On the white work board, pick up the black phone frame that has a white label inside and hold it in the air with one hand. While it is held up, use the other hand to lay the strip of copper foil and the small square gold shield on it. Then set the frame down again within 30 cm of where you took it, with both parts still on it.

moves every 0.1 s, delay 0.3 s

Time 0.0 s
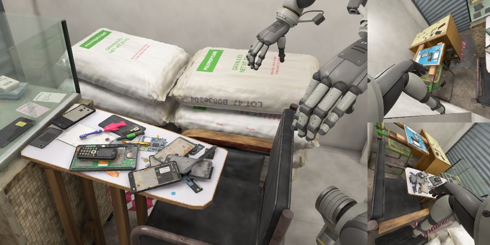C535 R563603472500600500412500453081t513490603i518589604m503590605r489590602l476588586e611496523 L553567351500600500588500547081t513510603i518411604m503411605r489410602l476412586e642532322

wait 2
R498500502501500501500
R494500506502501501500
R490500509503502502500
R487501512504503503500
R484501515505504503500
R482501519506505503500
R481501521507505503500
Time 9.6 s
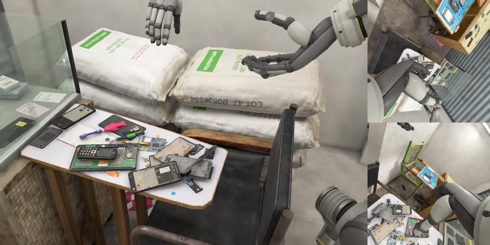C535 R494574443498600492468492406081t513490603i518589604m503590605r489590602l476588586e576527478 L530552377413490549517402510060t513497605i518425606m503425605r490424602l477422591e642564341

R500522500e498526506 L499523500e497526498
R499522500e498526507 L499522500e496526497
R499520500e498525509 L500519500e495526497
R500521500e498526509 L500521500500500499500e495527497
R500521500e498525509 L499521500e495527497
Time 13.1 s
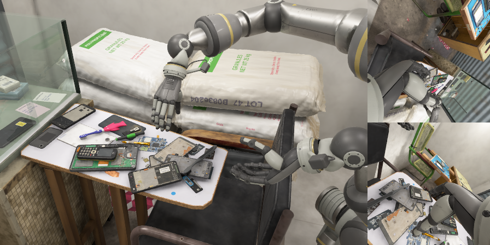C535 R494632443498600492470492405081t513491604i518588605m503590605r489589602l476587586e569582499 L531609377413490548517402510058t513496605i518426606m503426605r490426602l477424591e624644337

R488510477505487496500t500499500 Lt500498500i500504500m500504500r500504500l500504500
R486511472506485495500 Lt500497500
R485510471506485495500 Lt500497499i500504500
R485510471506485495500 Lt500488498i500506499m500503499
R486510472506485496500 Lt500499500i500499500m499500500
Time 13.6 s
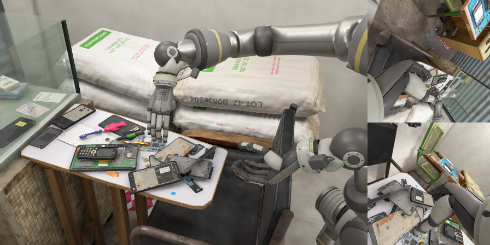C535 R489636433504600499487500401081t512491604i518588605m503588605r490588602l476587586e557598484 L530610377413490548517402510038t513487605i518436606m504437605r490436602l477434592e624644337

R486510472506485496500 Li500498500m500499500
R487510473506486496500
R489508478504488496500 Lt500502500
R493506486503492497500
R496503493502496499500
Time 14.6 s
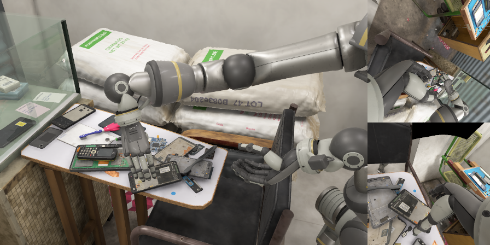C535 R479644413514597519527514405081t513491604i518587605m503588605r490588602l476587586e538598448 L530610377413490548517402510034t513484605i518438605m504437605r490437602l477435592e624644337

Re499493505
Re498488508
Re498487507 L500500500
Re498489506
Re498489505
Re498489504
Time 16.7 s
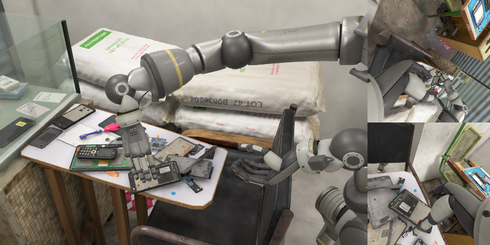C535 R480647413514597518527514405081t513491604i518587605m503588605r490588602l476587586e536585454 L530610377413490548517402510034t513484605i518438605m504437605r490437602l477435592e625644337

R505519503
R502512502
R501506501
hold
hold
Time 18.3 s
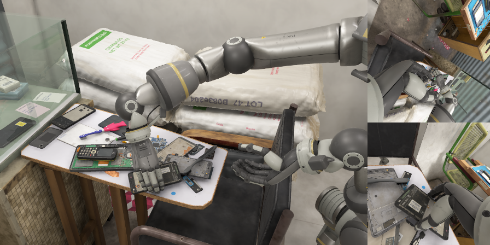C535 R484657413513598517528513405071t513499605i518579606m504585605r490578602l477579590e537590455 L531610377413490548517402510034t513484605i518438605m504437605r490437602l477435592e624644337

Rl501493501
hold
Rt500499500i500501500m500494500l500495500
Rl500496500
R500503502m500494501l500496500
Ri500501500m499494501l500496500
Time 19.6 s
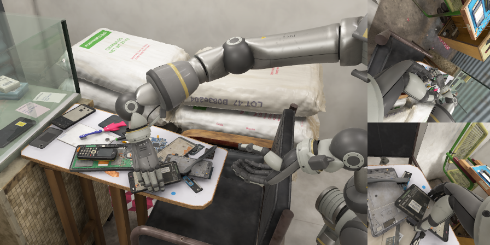C535 R484658414513598518528513405071t513496605i518583606m504577605r490579602l477560592e537590455 L530610377413490548517402510034t513484605i518438605m504437605r490437602l477435592e624644337

Rt500519501i500490501m500495500r500497500
Rm500494500
Rt500516500i500494500m500492500r500496500
Rm500491500l500502499
hold
Rt499516500
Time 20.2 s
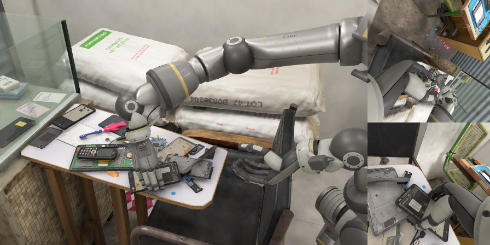C535 R484658414513598518527514405065t513500605i518578606m504577605r489577602l477573592e537590455 L530610377413490548517402510034t513484605i518438605m504437605r490437602l477435592e624644337

R500498501
R500488501
R501474499501501500500
R503463497500504500500
R506459495499507501500e505479522
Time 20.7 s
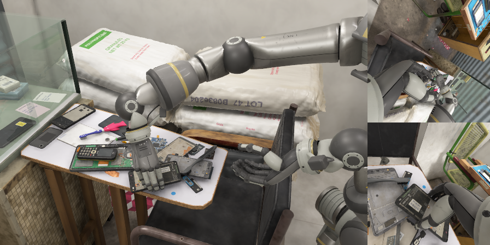C535 R484656414514597518528514405064t513500605i518578606m503577605r489577602l478572592e537589456 L530610377413490548517402510034t513484605i518438605m504437605r490437602l477435592e624644337

R508455491498511502500e508477526
R511451488498514502500
R512450486497515502500
R514453485497516503500
R517458483497517503500
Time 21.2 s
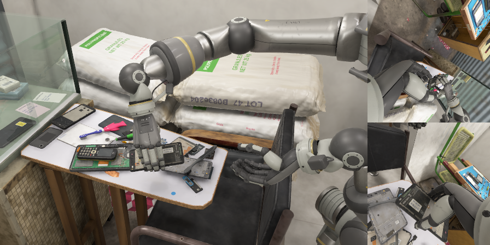C535 R488632410513598514511513401064t513500605i518578606m503577605r489577602l478573592e541578468 L530609377413490548517402510034t513484605i518438605m504437605r490437602l477435592e625644337

R521464481497518502500
R525474479497518502500t498516501
R527484477496518503500e511491515
R529491476497518503500
R528495477497517502500
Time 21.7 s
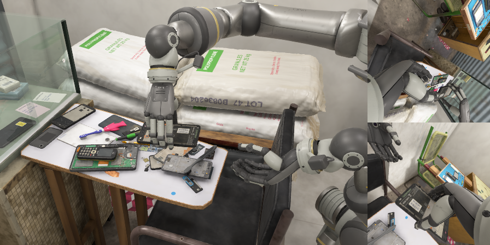C535 R500610399510599504475506403065t513500605i518577606m503577605r489577602l478573592e547571479 L530610377413490548517402510034t513484605i518438605m504437605r490437602l477435592e625644337

R523498481497514502500
R516498488498509501500
R507499494499504500500
hold
R500501500
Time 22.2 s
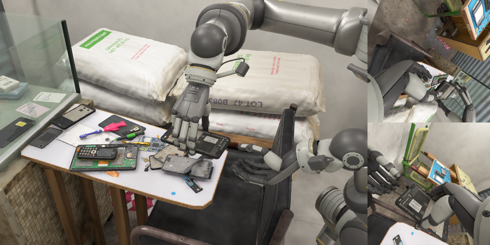C535 R512608389506600497453500412065t513500605i518577606m503577605r489577602l478574592e550570483 L530610377413490548517402510034t513484605i518438605m504437605r490437602l477435592e625644337

hold
R503500499t499519500i500493501r501496500
R507500496501500501500t499520500
R512500493502499502500
R514500491503499502500
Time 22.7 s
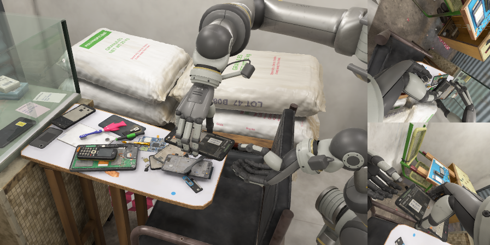C535 R512608388506600497452500412064t513500605i518577606m503577605r489576602l478574592e550570483 L530610377413490548517402510034t513484605i518438605m504437605r490437602l477435592e625644337

R514501491502499501500
R513501491502499501500
R511500493502499501500
hold
hold
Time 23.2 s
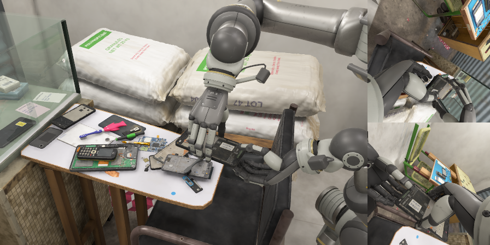C535 R520608384503600501454502411064t513500605i518577606m503577605r490577602l478574592e548570481 L530610377413490548517402510034t513484605i518438605m504437605r490437602l477435592e625644337

Lt500499500i500501500m500501500r500501500
Lt500495500i500505500m500504500r500505500l500504500
Lm500505500
Lt500495500i500505500m500505500r500505500l500504500
Lt500495500i500505500m500505500r500505500l500504500
Lt500496500i500505500m500505500r500505500l500505500
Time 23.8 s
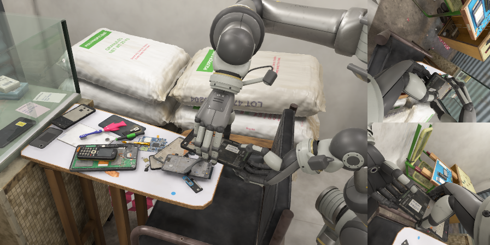C535 R520608383503600502454503411064t513500605i518577606m503577605r490577602l478574592e547569480 L530610377413490548517402510027t513480605i518442605m504440605r490440602l477438592e625644337

Lt500496500i500506500m500505500r500505500l500505500
Lt500496500i500506500m500505500r500505500l500505500
Lt500495500i500506500m500505500r500505500l500505500
Lt500495500i500506500m500505500r500505500l500506500
Lt500495500i500501500m500505500r500505500l500506500
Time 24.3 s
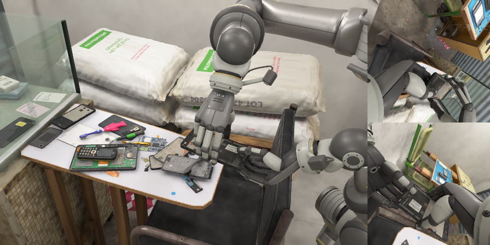C535 R520608383503600502454503411064t513500605i518577606m503577605r490577602l478574592e547569480 L530610377413490548517402510014t513475605i518449606m504447605r490447602l477444592e625644337

Lt500495500i500500499m500505500r500505500l500506500
Lt499500500m500505500r500505500l500506500
Lt500494498i500507498m500501499r500506500l500506500
Lt501486495i499511497m500502498
Lt502479491i499514496m500504497
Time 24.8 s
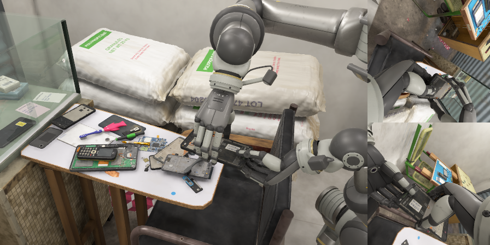C535 R520608383503600502454503411064t513500605i518577606m503577605r490577602l478574592e547569480 L530610377413490548517402510004t513469605i518451606m504454606r490455602l477453592e625644337

Li499513495r501504498
Lt502480491i499514494m500505497r501505498l500501500
hold
Lm501505498
hold
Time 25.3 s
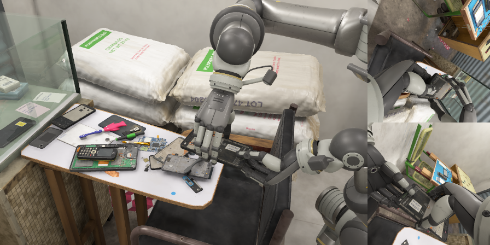C535 R520608383503600502454503411064t512500605i518577606m503577605r490577602l478574592e547569480 L530610377413490548517402510001t513467604i518453606m503455605r490459603l477458592e625644337

R501501500t500516500m501492499r499497500
Rt500507501i500497501m500497500r500499500l500501500
Rt500499500i500501500m500501500r501500500
Rr501501500
Ri500501500m500501500r500501500l500501500
Rt500500501i500501500m500501500r500502500
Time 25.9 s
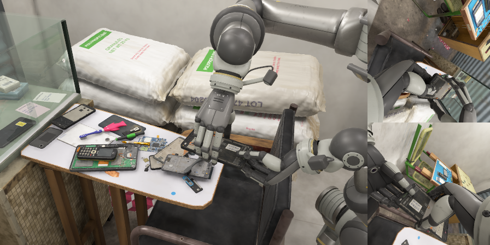C535 R520608383503600502454503411067t513498605i518578607m503578605r490577602l477575592e547569480 L530610377413490548517402510000t513468604i517454606m504456605r489459603l477459592e625644337

Rt500498500i500502500m500502500r500503500l500502499
Rt500494499i500505499m500507500r500507500l500506498
Rt500493498i500507499m500509500r500509500l500507497
Rt500495499l499510495
Rt500498500m500503500l499508496
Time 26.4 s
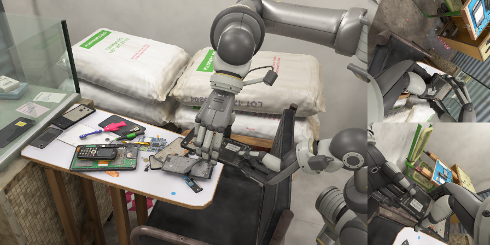C535 R521608383503600502454503411073t513496605i518582606m503581605r490581602l478576591e547570480 L530610377413490548517402510000t514468604i517454606m504456605r490460603l477459592e625644337

Rl499506497 Lt500480491m500503498
R500499500
R499489500
R499477501
R492474510499500502500
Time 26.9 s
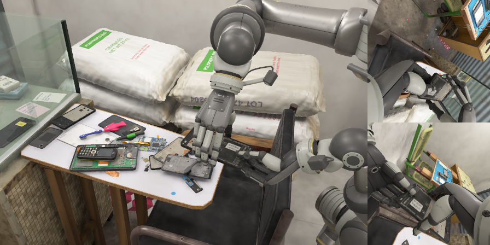C535 R521608383503600502454503411081t513491604i518585605m503588605r490588602l477584588e547570480 L530610377413490548517402510000t514468604i517453606m504456604r490460603l477459592e625644337

R482479521497500503500
R473488531495500503500
R468497536495500504500
R467504538495500505500
R467509539495500505500
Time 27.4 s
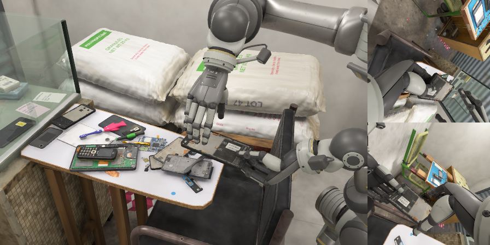C535 R513598391499600497454497411081t513491604i518585605m503588605r490588602l477584588e552568485 L530610377413490548517402510000t514467604i517453606m504456604r490460603l477459592e625644337

R468516537496500504500 Lm500503499r501504498
R471524533496500503500
R475533529497500503500
R478538526498500503500
R480541523498500502500
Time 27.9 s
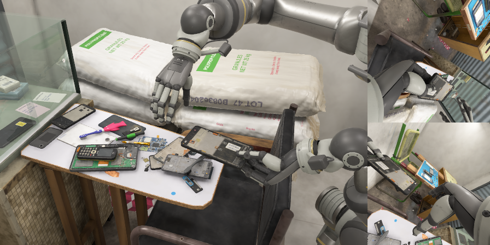C535 R495604411492599488455486412081t513491604i518585605m503588605r490588602l477584588e561570494 L530610377413490548517402510000t514467604i517453606m504456605r490460603l477459592e625644337

R480542522498500502500
R480543522498500502500e495505496
R481543522498500502500
R480540522498500503500
R482541522498500502500
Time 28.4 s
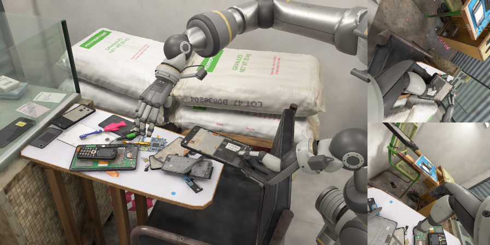C535 R483627424488598484455481413081t513491604i518585605m503588605r490588602l477584588e561573494 L530610377413490548517402510000t514467604i517453606m504456605r490460603l477459592e624644337

R484535519499500502500
R488527513499500502500
R494515507
hold
hold
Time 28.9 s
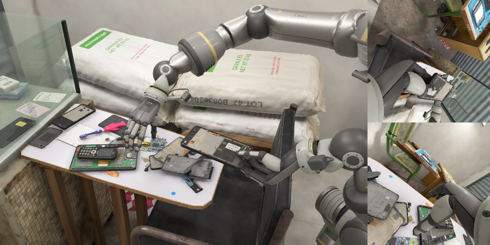C535 R474647435485597481456476414081t513491604i518585605m503588605r490588602l477584588e556580489 L530610377413490548517402510000t514467604i517453606m504456605r490460603l477459592e624644337

R500499500
Ri500502499 Lt499480492r501505497
Rt509505502i500505498m500501500
R500500500t534526499i502517492m500509498r499505499l499503498
Rt549551487i503527485m500521496r498513496l497505497
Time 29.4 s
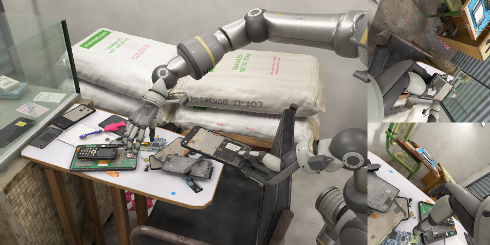C535 R473648435484597481456476414081t513491604i518585606m503588605r490588602l477584588e556581488 L530610377413490548517402510000t513468604i517453606m504456605r490460602l477459592e624644337

Rt538569469i504529481m500533486r496526486l493511493 Lt499480491m500502499r500503498
Rt503571460i503521482m500530483r497525484l491515488
Rm501514490r498515489l493513488
Rt484525484i501503497m501507493r499508493l496508491
Rt492507495i499497503m500499500r499504496l498504495
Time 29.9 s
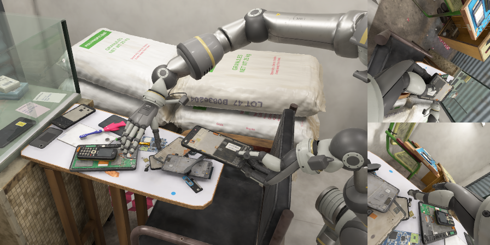C535 R473648435484597481456476414036t561572572i522616587m503625590r486616588l470596580e556581488 L530610377413490548517402510000t513467604i517453606m504456605r489460602l477459592e624644337

Rt496493506i493474517m499477513r500488509l499500499
Rt492479512i492446522m499432511r502450517l502475511
Rt484468510i495438514m501417479r505421494l510443501
Rt474462499i499452503m502440462r505433463l513438476
Rt479471495m502478468r502466457l507462465
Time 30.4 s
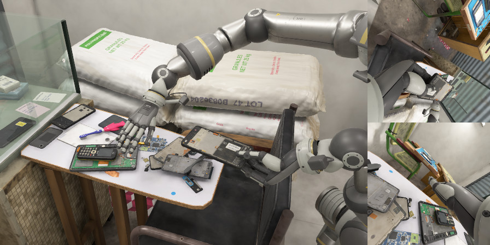C535 R473648435484597481456476414000t544572573i514580607m503577604r487586601l470584586e556581488 L530610377413490548517402510000t513467604i517453606m504455605r489460602l477459592e624644337

Rt487484495l504490474
Rt494494498i500498499m500499495r501499492l503500489
Rt498498499i500497499m500500496r501500497
R500503500497500502500t499498498i500496499m500500497l501500498
R501507501493500504500t499499499i500498500r500500499
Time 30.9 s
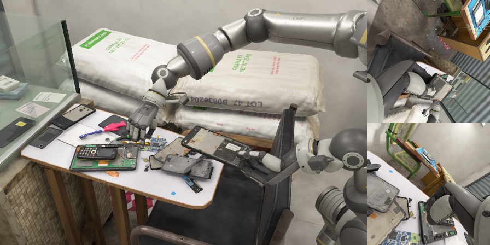C535 R473648435484597481456476414000t520539569i514543606m505537565r491534557l481533552e556581488 L530610377413490548517402510000t513467604i517453606m504455605r489460602l477459592e624644337

R503511501490499505500t499499499i500499500
R503513500488499506500e508523501
R503513500489499506500t499500500e511531500
R503513501490499506500t499500500e512533498
R502512502491500505500e510530497
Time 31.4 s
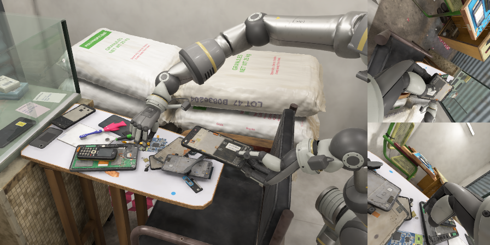C535 R474652435478592467459461418000t519537568i514540605m505537563r492534555l481533550e558587489 L530610377413490548517402510000t513467604i517453606m504455605r489460602l477459592e624644337

R501514502494500503500e507524495
R500514500497500502500e504518493
R500510500e502513494
R501508500e501509496
Re500504498
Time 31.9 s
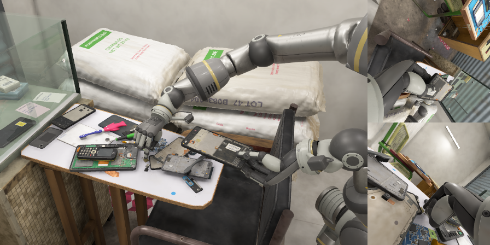C535 R475660435471585455463447424000t518537568i514540605m505537563r492534555l481533550e562602487 L530610377413490548517402510000t513467604i517453606m504455605r489460602l477459592e624644337

hold
hold
Ri500498499
R499505498
R497505495
R496505493i500500501
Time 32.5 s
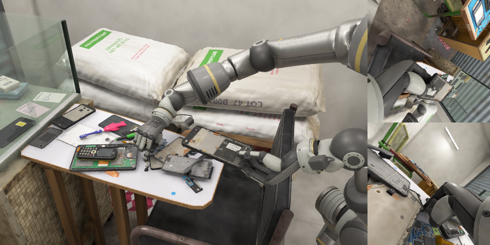C535 R475660435471584455463446424000t518537568i514542605m505537563r492534555l481533550e563603486 L531610377413490548517402510000t513467604i517453606m504455605r489460602l477459592e625644337

R495504491i500500501e498508493
R495503491i500498499e498509492
R496503491i501495499e498506493
R497503490i502490497e498505494
R497503489i501492498e498506494
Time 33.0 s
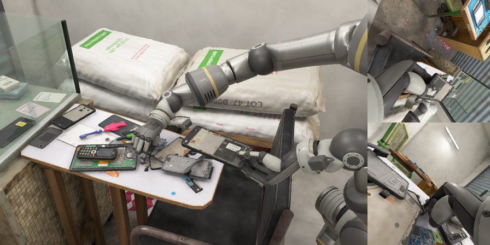C535 R472660432471584455463446424000t518537568i514545606m505537563r492534555l481533550e562606483 L530610377413490548517402510000t513467604i517453606m504455605r489460602l477459592e624644337

R498503488i501494498e499506494
R500504486i500496498e499505495
R501504486e500506495
R502504485e501508496
R504504484i500498499e503509496
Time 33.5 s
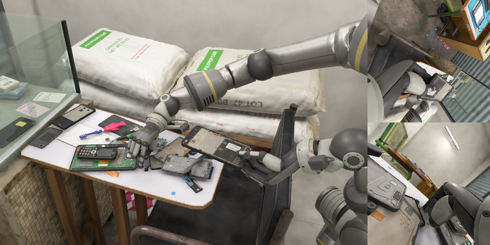C535 R471660426471584455463446424000t518537568i515538604m505537563r492534555l481533550e561608481 L531610377413490548517402510000t513467604i517453606m504455605r489460602l477459592e625644337

R505504484e503508497
R507504483i500499500
R509504483
R511505483 Lr502505498
R513505483i500499500
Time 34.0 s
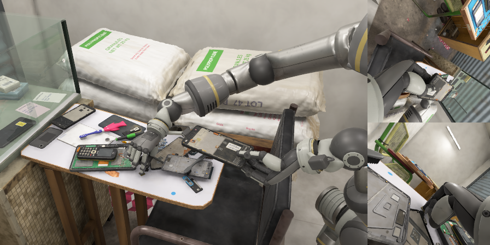C535 R473660418471584455463447424000t518536568i515537603m505537563r492534555l481533550e562612479 L531610377413490548517402510000t513467604i517453606m504455605r489460602l477459592e625644337

R514505484i500501500
R514504486
R511499489i500499500
R506489495i501496499
R496480502
